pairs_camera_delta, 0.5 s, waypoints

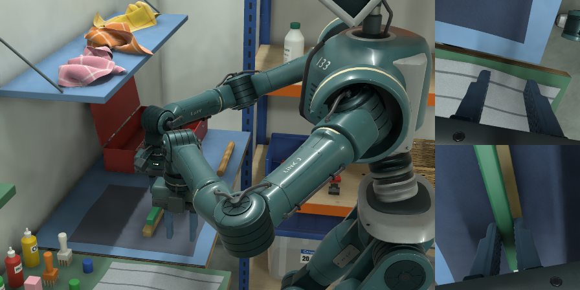R -141 132 1488, -1 91 42, -98 -8 16, 16. L -77 189 1292, -1 91 43, 98 9 -17, 39. Base. Camera 799, 0 -91 -42

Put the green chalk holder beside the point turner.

R: position x=-8 y=+6 z=+5 rotation rx=-0.1 ry=+0.0 rz=+0.0 grip=-6 | L: position x=-1 y=+0 z=-1 rotation rx=-0.2 ry=-0.1 rz=+0.2 | base forward=+0 left=+0 turn_left=+0.0
